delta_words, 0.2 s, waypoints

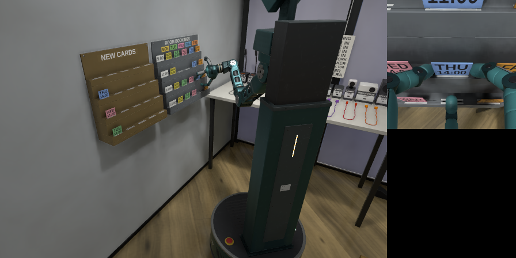R 38 438 1564, -69 57 45, 71 41 57, 56, tips 0 -37 153, 33 19 153, -29 17 151. Base. Camera 1367, 0 46 89, 100 1 0

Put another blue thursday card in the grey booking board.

R right 11 up 4 near 10 open 4t500498499i501501499m497502500 B500500500
